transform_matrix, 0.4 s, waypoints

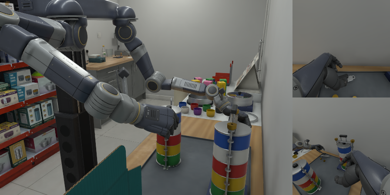R 447 -259 288, -8 71 -70, 98 20 9, 24, tips 15 19 125, 15 74 125, 6 43 74, -10 40 66, -21 39 59. L 659 161 111, 16 -62 -77, -97 -26 0, 23, tips 15 -20 124, 15 -73 125, 6 -43 74, -10 -40 66, -22 -39 59. Base. Camera 660 -882 575, -38 88 -29, 92 39 -2
right matrix: -0.204 0.975 -0.085 0.447 0.674 0.203 0.710 -0.259 0.710 0.087 -0.699 0.288; gripper: 0.024; thumb: 0.015 0.019 0.125; index: 0.015 0.074 0.125; middle: 0.006 0.043 0.074; ring: -0.010 0.040 0.066; little: -0.021 0.039 0.059
left matrix: 0.198 -0.966 0.165 0.659 -0.740 -0.258 -0.621 0.161 0.642 0.001 -0.767 0.111; gripper: 0.023; thumb: 0.015 -0.020 0.124; index: 0.015 -0.073 0.125; middle: 0.006 -0.043 0.074; ring: -0.010 -0.040 0.066; little: -0.022 -0.039 0.059
base: 0.000 0.000 0.000

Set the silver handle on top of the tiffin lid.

right matrix: -0.204 0.975 -0.085 0.447 0.674 0.202 0.710 -0.259 0.710 0.087 -0.699 0.288; thumb: 0.015 0.020 0.124
left matrix: 0.205 -0.964 0.169 0.659 -0.739 -0.266 -0.619 0.161 0.641 0.002 -0.767 0.069; thumb: 0.014 -0.021 0.124; middle: 0.006 -0.044 0.075; little: -0.021 -0.039 0.059
